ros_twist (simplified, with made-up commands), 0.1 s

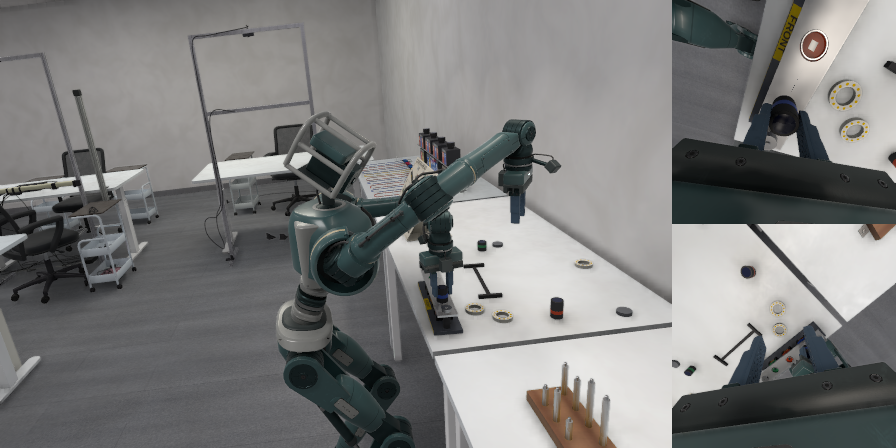R 499 -245 328, 1 1 -100, -57 -82 -1, 49. L 318 -160 97, 0 0 -100, 99 12 0, 32. Base. Camera 13 -1384 747, 2 95 -32, 99 -6 -11

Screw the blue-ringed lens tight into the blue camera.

right_twist: {linear: {x: 0.000, y: 0.000, z: 0.000}, angular: {x: 0.00, y: 0.00, z: 0.00}}
right_gripper: {position: 0.049}
left_twist: {linear: {x: 0.000, y: 0.000, z: 0.000}, angular: {x: 0.00, y: 0.00, z: 0.99}}
left_gripper: {position: 0.027}
cmd_vel: {linear: {x: 0.000, y: 0.000}, angular: {z: 0.00}}
